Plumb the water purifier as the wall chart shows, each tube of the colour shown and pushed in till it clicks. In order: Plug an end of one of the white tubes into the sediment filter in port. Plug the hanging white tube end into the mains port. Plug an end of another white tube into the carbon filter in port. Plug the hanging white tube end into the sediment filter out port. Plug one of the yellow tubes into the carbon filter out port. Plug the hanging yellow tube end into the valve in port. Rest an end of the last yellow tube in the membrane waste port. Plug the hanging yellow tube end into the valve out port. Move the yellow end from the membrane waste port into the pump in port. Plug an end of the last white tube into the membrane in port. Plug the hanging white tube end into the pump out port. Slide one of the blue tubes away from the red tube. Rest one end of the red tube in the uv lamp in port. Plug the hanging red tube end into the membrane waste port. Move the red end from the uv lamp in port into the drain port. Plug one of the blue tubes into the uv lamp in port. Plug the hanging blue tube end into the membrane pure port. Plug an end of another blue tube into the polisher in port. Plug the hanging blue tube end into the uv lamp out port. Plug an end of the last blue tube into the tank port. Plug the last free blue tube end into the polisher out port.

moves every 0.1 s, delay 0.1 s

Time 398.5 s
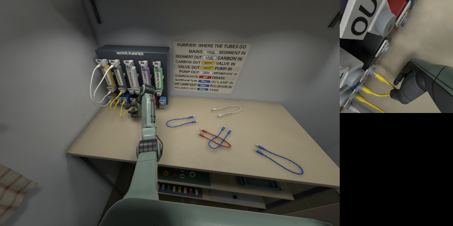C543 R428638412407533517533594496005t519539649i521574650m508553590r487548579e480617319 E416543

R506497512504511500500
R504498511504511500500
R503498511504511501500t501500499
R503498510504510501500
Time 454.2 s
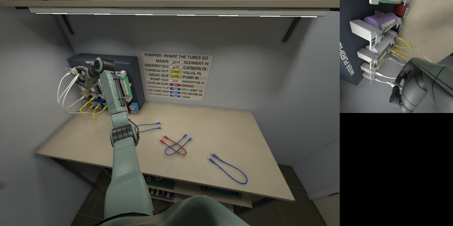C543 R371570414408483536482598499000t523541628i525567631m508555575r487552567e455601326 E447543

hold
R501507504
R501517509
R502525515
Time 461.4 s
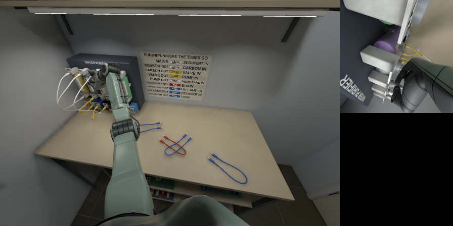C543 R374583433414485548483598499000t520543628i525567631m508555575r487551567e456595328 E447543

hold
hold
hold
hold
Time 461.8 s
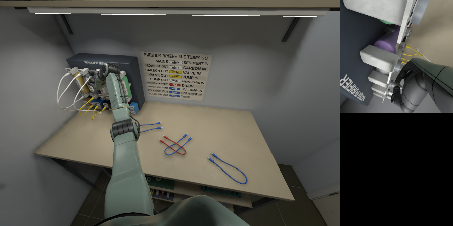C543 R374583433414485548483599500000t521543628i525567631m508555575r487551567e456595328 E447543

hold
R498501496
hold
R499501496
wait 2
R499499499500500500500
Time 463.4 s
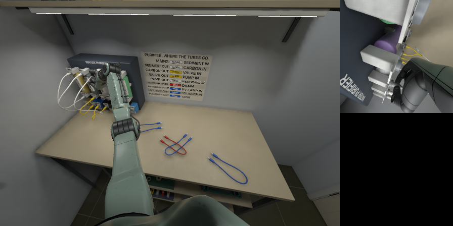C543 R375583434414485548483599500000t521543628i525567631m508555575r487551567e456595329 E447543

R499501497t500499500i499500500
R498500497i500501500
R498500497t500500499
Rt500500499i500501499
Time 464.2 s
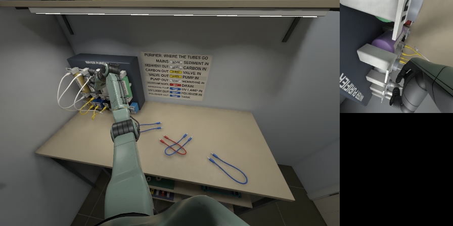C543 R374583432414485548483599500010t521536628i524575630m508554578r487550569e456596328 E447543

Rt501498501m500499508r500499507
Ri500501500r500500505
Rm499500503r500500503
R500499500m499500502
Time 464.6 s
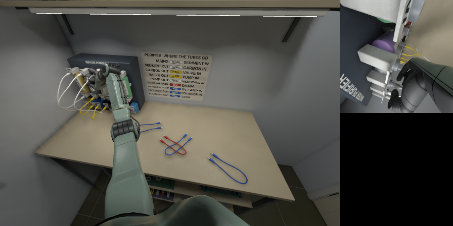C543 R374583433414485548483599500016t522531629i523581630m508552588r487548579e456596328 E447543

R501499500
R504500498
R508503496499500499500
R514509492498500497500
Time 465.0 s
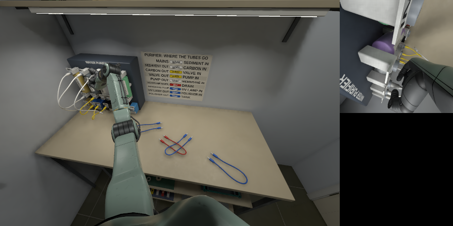C543 R375583432414486548483599499016t522531629i523581630m507552589r487548579e456596328 E447543

R517517487498501495500
R514529483497503491500
R507538480495504487500
R499545479495504485500
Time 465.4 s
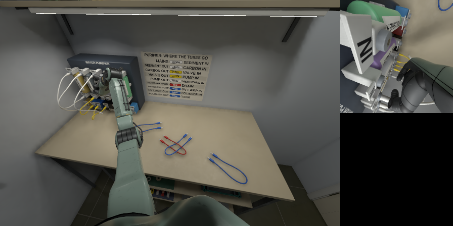C543 R382593426414497551494600495016t522531629i523581630m507552589r487548579e458605325 E447543

R493548479495504485500
R489549479495505486500
R487548479495505486500
R486549479496504486500
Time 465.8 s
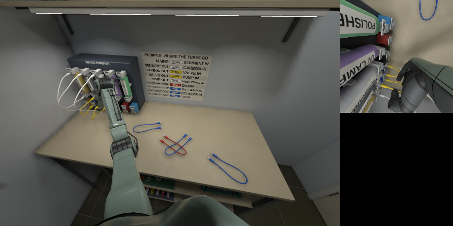C543 R379615417420520556515598488016t522531629i523581630m507552589r487548579e453614318 E447543

R485547480496504487500
R486546480496505488500
R488540482497504489500
R492530486498503492500
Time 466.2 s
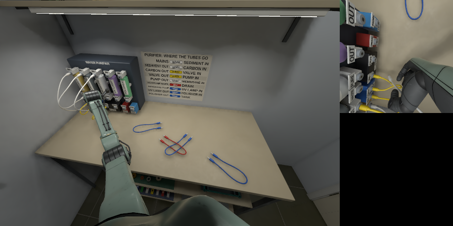C543 R373637408429537560532593481016t522531629i523581630m507552589r487548579e446619311 E447543

R495517492499502495500
R498507496
hold
R500500500
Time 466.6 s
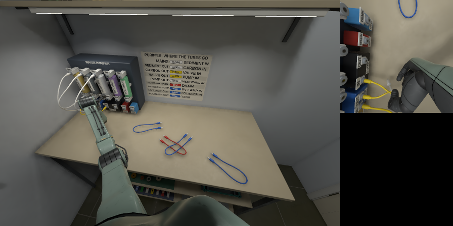C543 R372644405433542561538590479016t522531629i523581630m507552589r487548579e443620308 E447543

hold
hold
hold
hold
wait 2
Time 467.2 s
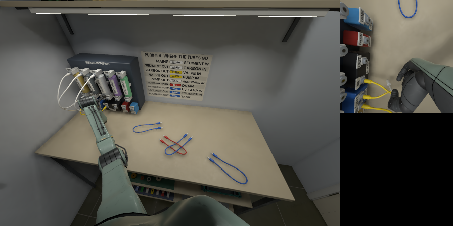C543 R371644405433543560538590479016t522531629i523581630m507552589r487548579e442620308 E447543

hold
hold
R499500500
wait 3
R502501500498500503500
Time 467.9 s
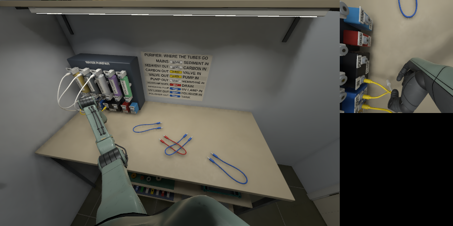C543 R371644405433543560538590479016t522531629i523581630m507552589r487548579e442620308 E447543

R504502500495501508500
R508503500492501515500
R510504500489501521500
R510505501488501525500
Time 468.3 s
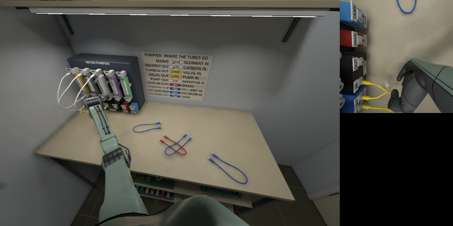C543 R373644405428538559526592472016t522531629i523581630m507552589r487548579e447622309 E447543

R508505501487501526500
R506506501486502527500
R504507502487502527500
R502508503488502526500
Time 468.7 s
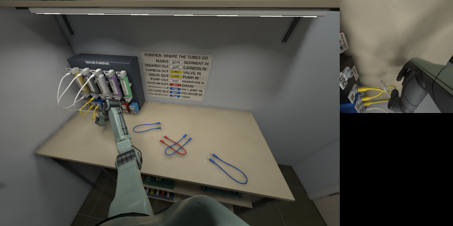C543 R376646405419520555490588453016t522531629i523581630m507552589r487548579e458628310 E447543

R501507502488502524500
R501505502491501518500
R501503502495501511500
R500502501498501506500
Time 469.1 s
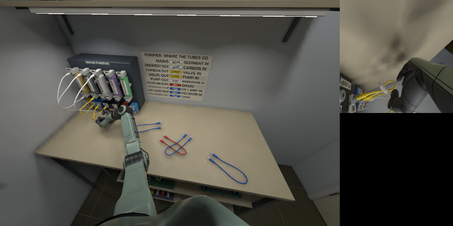C543 R376648406417501556461570440016t522531629i523581630m507552589r487548579e464631310 E447543

R500501499
hold
hold
hold
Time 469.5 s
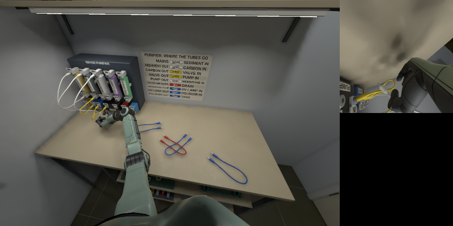C543 R376648407418498557457567440016t522531629i523581630m507552589r487548579e465631310 E447543

hold
R500500500
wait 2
R509499502500500499500
R519499505500501498500
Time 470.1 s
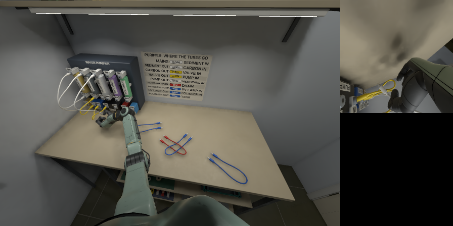C543 R376648407418498557457567440016t522531629i523581630m507552589r487548579e465631310 E447543

R534499508500502498500
R547498511501503497500
R554497512501504496500
R556497512501504496500
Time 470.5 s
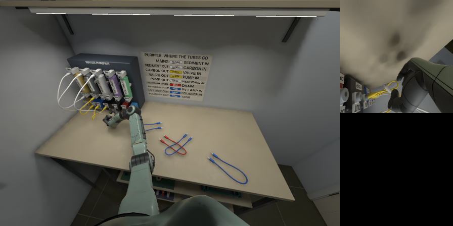C543 R394648411420501560458569442016t522531629i523581630m507552589r487548579e474634310 E447543

R557497512500505496500
R557497512500505496500
R557497511501505496500
R558497511501505495500
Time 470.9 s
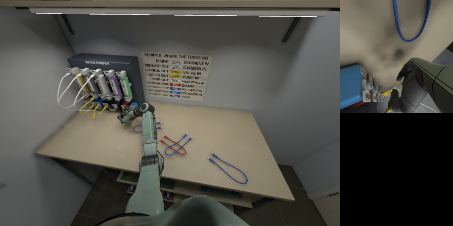C543 R416647416424505565458572445016t522531629i523581630m507552589r487548579e482636310 E447543

R558497511500506495500
R557497511500506495500
R557498510499506495500
R557497510499506495500
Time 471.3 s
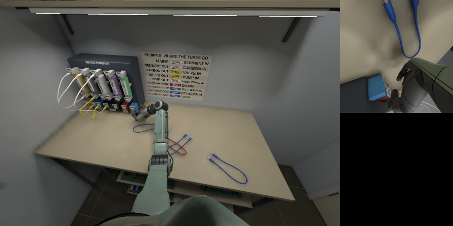C543 R442646420430510571459575448016t522531629i523581630m507552589r487548579e492636311 E447543

R557497511499507495500
R556497510499507495500
R557497509499507494500
R557497509499507494500
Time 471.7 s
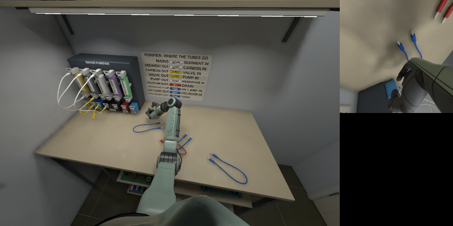C543 R468645425438516577459577451016t522531629i523581630m507552589r487548579e502633312 E447543

R557496510498507495500
R556496509498507495500
R555497508498507495500
R550497507498507495500
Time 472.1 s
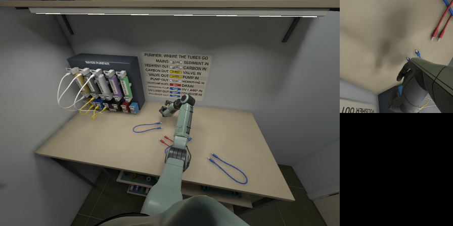C543 R494644429448523582461579453016t522531629i523581630m507552589r487548579e512628315 E447543

R538497506499505496500
R524498504499503498500
R511500502499502499500
R503500500500501499500
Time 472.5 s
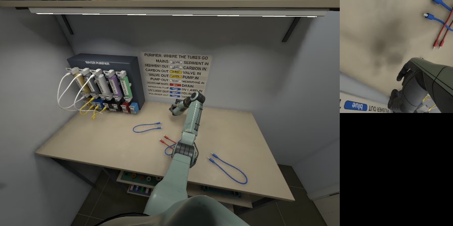C543 R512643432455527585462580454016t522531629i523581630m507552589r487548579e519623317 E447543

hold
R499499500
hold
hold
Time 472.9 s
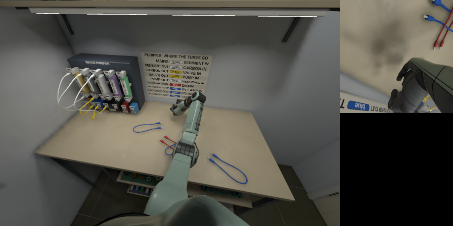C543 R513643432456527586462581455016t522531629i523581630m507552589r487548579e519623317 E447543

B498500504
B491500515
B481499530
R500499499 B472499545
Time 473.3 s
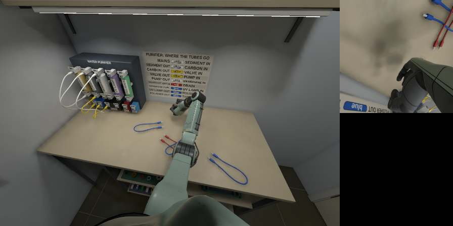C543 R513644432456528585462581455016t522531629i523581630m507552589r487548579e520623317 E447543

R499498498 B467498553
R499499499 B466498556
B468498553
B472498545
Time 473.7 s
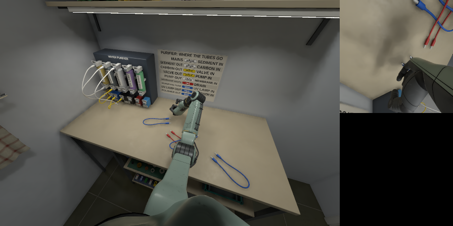C543 R512643432456527586462581455016t522531629i523581630m507552589r487548579e519623318 E447543

B480499533
R501500500 B490499517
B501499508
R500501501 B513499512
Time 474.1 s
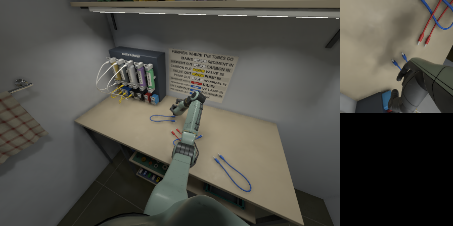C543 R512643432456527586462581455016t522531629i523581630m507552589r487548579e518623318 E447543

B524500526
R497501501 B534500539
R495501501 B542501548
B547502554
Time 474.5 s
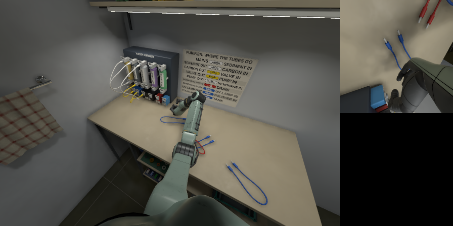C543 R512643432456527585462581455016t522531629i523581630m507552589r487548579e522623316 E447543

B548502556
B545501551
B539501545
B530501537
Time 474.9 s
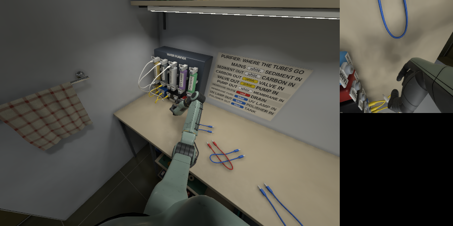C543 R512644432456528586462581455016t522531629i523581630m507552589r487548579e522623315 E447543

B520500524
R502499499 B509500509
R504499499 B510500496
B521499487
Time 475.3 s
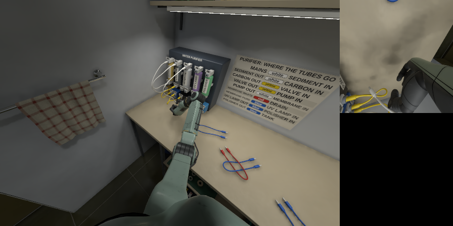C543 R512644432456528586462581455016t522531629i523581630m507552589r487548579e519623317 E447543

B534499481
B539499482
R497501501 B534499484
B522500489
